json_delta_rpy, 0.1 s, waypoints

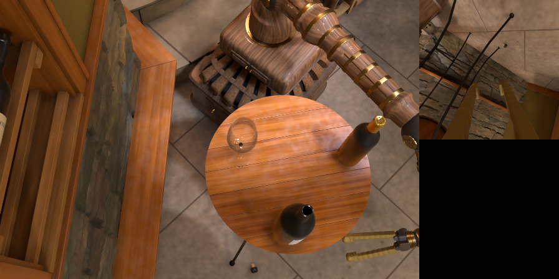R 449 803 426, 71 -64 -31, 40 72 -57, 64. Camera 990 539 2320, -25 -23 -94, -67 74 0

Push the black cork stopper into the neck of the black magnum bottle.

{"arm": {"position": {"x": 1.0, "y": -0.4, "z": -2.2}, "rotation": {"roll": -0.3, "pitch": 0.3, "yaw": 0.2}}}
